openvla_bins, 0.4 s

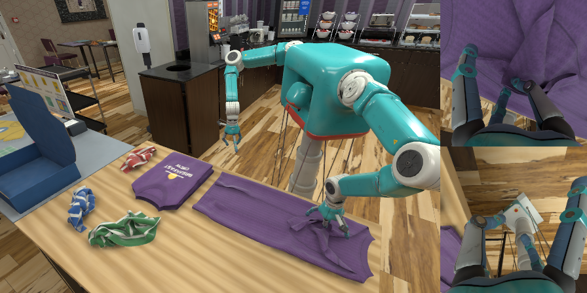R 68 -18 1315, 2 84 55, 98 -13 16, 40, tips 0 -26 123, 97 0 108, 0 27 123, -95 0 110. L 402 296 879, 7 79 60, -69 48 -55, 0, tips 0 3 124, 76 0 122, 0 -9 128, -75 0 122. Base. Camera 1590, -2 -83 -55

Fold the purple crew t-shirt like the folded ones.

128 128 128 128 128 128 80 128 128 128 128 128 128 128 128 128 128 128 128 136 121 137 141 98 94 0 128 128 128 128 128 128 128 128 128 128 128 128 128 128 128
